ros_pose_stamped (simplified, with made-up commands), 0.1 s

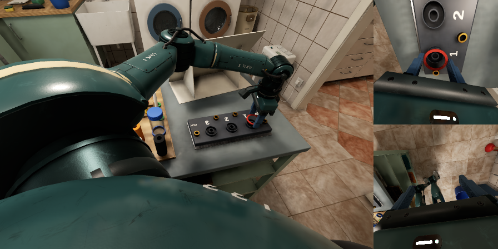R 327 -336 294, 1 -1 -100, -38 -92 1, 110. L 552 207 67, -1 0 -100, 68 73 0, 57. Base. Head 50 49. Camera 80 59 517, 42 50 -76, 76 -65 0
right_pose: {position: {x: 0.3271, y: -0.3358, z: 0.2944}, orientation: {x: 0.981, y: -0.195, z: 0.007, w: 0.005}}
right_gripper: {position: 0.1100}
left_pose: {position: {x: 0.5516, y: 0.2068, z: 0.0674}, orientation: {x: -0.365, y: -0.931, z: 0.000, w: 0.005}}
left_gripper: {position: 0.0569}
base: {forward: 0.0000, left: 0.0000, turn_left: 0.000}
head: {pan: 0.865, tilt: 0.859}

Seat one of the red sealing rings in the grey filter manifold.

right_pose: {position: {x: 0.3268, y: -0.3357, z: 0.2944}, orientation: {x: 0.981, y: -0.195, z: 0.006, w: 0.004}}
left_pose: {position: {x: 0.5513, y: 0.2072, z: 0.0620}, orientation: {x: -0.364, y: -0.932, z: 0.000, w: 0.003}}
left_gripper: {position: 0.0545}
base: {forward: 0.0001, left: 0.0000, turn_left: 0.000}
head: {pan: 0.863, tilt: 0.859}
